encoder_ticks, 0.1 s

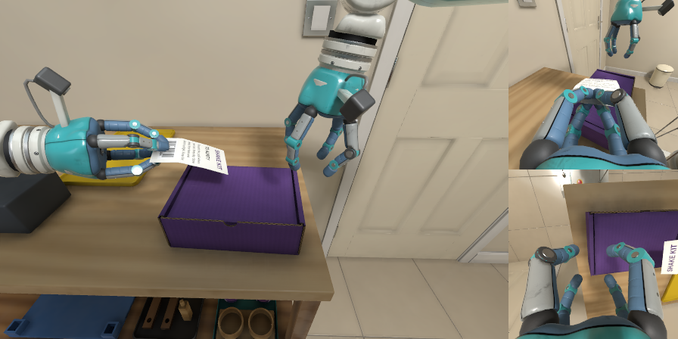R joints 71 37 -71 97 83 -79 32, 440 -86 158, -3 15 -99, 77 64 8, 55, tips 0 -35 123, 33 0 123, 0 33 123, -33 0 123. L joints 58 65 -95 105 -130 -27 -32, 446 144 170, 36 -91 -19, -63 -39 68, 0, tips 0 7 122, 7 0 122, 0 -7 123, -6 0 123. Torso joints 582. Base. Head 0 36. Camera 164 0 332, 81 0 -58, 0 -100 0
2855,2473,1239,3147,2987,1147,2407,55,0,-35,123,33,0,123,0,33,123,-33,0,123,2703,2789,965,3247,570,1744,1689,0,0,7,122,7,0,122,0,-7,123,-6,0,123,582,0,0,2048,2048,2452

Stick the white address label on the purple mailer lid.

2892,2446,1218,3124,2980,1099,2422,46,0,-30,123,28,0,123,0,28,123,-28,0,123,2808,2684,869,3141,476,1670,1818,0,0,-1,118,-4,0,116,0,6,115,9,0,114,582,0,0,2048,2049,2452
